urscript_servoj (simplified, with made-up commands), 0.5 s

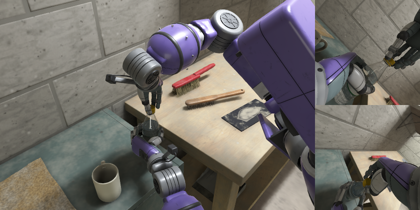R joints 164 39 -120 99 -81 115 -40, 486 -271 1100, 0 0 -100, -8 -100 0, 19, tips 8 30 123, 23 61 125, 4 67 125, -12 59 122. L joints 69 -1 -53 96 -148 31 -94, 484 -277 1010, -17 -98 -11, -98 18 -4, 43, tips 14 -14 124, 21 -72 125, 4 -73 125, -12 -75 122. Torso joints 372. Camera 395 368 1585, 8 -80 -59, -100 -7 -4
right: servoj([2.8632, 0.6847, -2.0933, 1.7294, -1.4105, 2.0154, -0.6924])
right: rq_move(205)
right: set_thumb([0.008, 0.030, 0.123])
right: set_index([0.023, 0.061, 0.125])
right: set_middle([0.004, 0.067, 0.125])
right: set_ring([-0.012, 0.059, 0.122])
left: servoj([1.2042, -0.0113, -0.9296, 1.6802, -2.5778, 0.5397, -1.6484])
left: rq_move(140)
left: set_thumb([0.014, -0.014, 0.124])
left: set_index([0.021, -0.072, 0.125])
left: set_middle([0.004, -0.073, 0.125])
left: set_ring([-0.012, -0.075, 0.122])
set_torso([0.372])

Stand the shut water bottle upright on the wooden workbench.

right: servoj([2.8764, 0.6711, -2.1175, 1.7174, -1.3866, 2.0108, -0.6710])
right: rq_move(244)
right: set_thumb([0.028, 0.056, 0.113])
right: set_index([0.021, 0.048, 0.120])
right: set_middle([0.004, 0.054, 0.121])
right: set_ring([-0.012, 0.058, 0.122])
left: servoj([1.1949, -0.0196, -0.9202, 1.6827, -2.5989, 0.5536, -1.6384])
left: rq_move(178)
left: set_thumb([0.020, -0.043, 0.118])
left: set_index([0.020, -0.058, 0.122])
left: set_middle([0.005, -0.064, 0.123])
left: set_ring([-0.013, -0.070, 0.121])
